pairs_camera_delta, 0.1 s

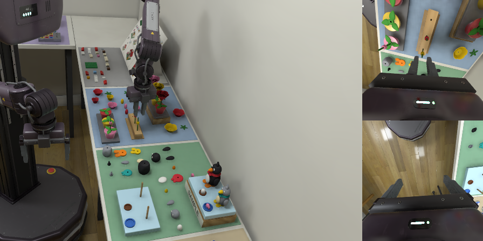R -423 114 1089, -16 79 59, 95 -3 30, 110. L -174 -33 1434, -17 79 59, 87 -16 46, 21. Base. Camera 975, 16 -79 -59

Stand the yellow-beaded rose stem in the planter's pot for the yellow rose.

R: position x=+0 y=+0 z=+0 | L: position x=-1 y=+7 z=+5 rotation rx=+0.0 ry=+0.0 rz=-0.1 | base forward=+0 left=+0 turn_left=+0.0
